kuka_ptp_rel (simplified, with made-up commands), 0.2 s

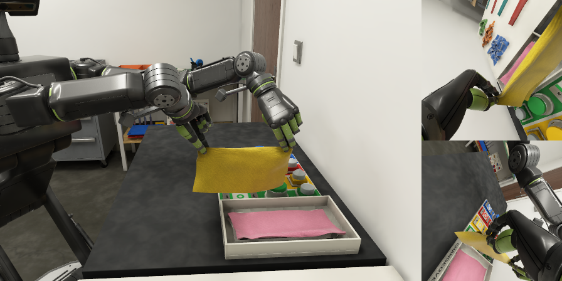R joints 95 -7 -83 30 -54 74 78, 596 129 198, 36 29 -89, -61 79 1, 0, tips 15 41 122, 23 55 124, 6 55 124, -10 43 56, -22 42 51. L joints 84 15 -33 31 50 -67 -60, 763 259 196, 37 30 -88, -61 79 1, 0, tips 16 -38 125, 24 -51 126, 6 -50 125, -10 -43 56, -22 -42 51. Torso joints 394. Base. Camera 977 -414 494, -51 77 -38, 84 54 -2

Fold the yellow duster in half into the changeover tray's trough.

R: PTP_REL {A1 -0.04, A2 -0.08, A3 0.04, A4 -0.34, A5 0.04, A6 0.14, A7 -0.21}
L: PTP_REL {A1 0.18, A2 -0.21, A3 -0.03, A4 -0.52, A5 -0.02, A6 0.17, A7 -0.18}
L: GRIP(0.3)
SET_base({forward 0.2, left -0.5, turn_left -0.03})
